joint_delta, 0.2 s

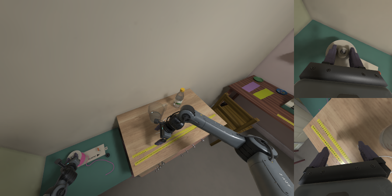R joints 52 43 -63 99 -72 -8 -121, 459 -120 290, 0 46 -89, 97 -22 -11, 94. L joints 7 59 -57 85 21 -42 -93, 462 522 121, 65 42 -63, 54 -84 0, 41. Torso joints 649. Base. Camera 236 -13 979, 64 -11 -76, -16 -99 0

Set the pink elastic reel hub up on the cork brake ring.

L500499500499500500500506 B500500500
